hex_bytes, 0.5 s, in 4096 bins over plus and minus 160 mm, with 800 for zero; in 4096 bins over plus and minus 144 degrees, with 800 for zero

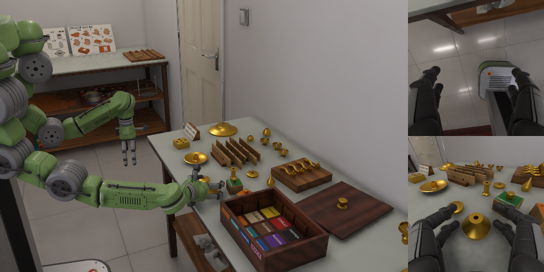R 4 686 1070, 46 35 82, 87 0 -50, 68, tips 18 -42 147, 18 42 146, -18 42 146, -18 -41 146. L -349 724 1388, 0 100 0, 18 0 -98, 126, tips 18 74 147, 18 -74 147, -18 -74 147, -18 74 147. Base. Camera 1495, -1 42 91, 100 2 0

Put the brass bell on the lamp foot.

7E57F880C800800800758800800800800800800800800800800800800800800800800800800000800800800800800800800800800800800800800800800
